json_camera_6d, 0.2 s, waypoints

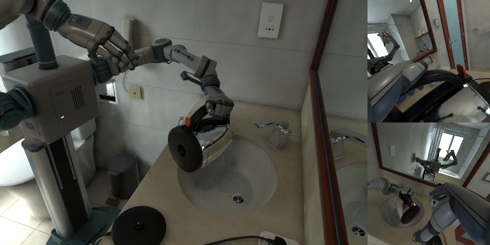R -167 -155 654, 28 56 78, 92 7 -38, 93, tips 15 -10 122, 21 103 119, 4 105 123, -13 105 119, -28 101 98. L 90 12 841, -16 99 0, -55 -9 83, 0, tips 65 -95 79, 21 -31 66, 5 -27 58, -11 -25 52, -26 -29 55. Camera 683, 0 -85 -53
{"right": {"position": [-0.167, -0.155, 0.654], "rotation": [0.268, -0.825, 0.497, 0.923, 0.073, -0.378], "gripper": 0.093, "thumb": [0.015, -0.010, 0.122], "index": [0.021, 0.103, 0.119], "middle": [0.004, 0.105, 0.123], "ring": [-0.013, 0.105, 0.119], "little": [-0.028, 0.101, 0.098]}, "left": {"position": [0.090, 0.012, 0.841], "rotation": [-0.817, -0.127, -0.562, -0.554, -0.092, 0.827], "gripper": 0.000, "thumb": [0.065, -0.095, 0.079], "index": [0.021, -0.031, 0.066], "middle": [0.005, -0.027, 0.058], "ring": [-0.011, -0.025, 0.052], "little": [-0.026, -0.029, 0.055]}}

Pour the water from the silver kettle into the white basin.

{"right": {"position": [-0.168, -0.155, 0.654], "rotation": [0.268, -0.825, 0.497, 0.923, 0.072, -0.378], "gripper": 0.093, "thumb": [0.015, -0.010, 0.122], "index": [0.021, 0.103, 0.119], "middle": [0.004, 0.105, 0.123], "ring": [-0.013, 0.105, 0.119], "little": [-0.028, 0.101, 0.098]}, "left": {"position": [0.094, 0.006, 0.842], "rotation": [-0.788, -0.176, -0.590, -0.582, -0.099, 0.807], "gripper": 0.000, "thumb": [0.064, -0.095, 0.080], "index": [0.022, -0.033, 0.059], "middle": [0.005, -0.030, 0.054], "ring": [-0.011, -0.027, 0.048], "little": [-0.027, -0.029, 0.054]}}
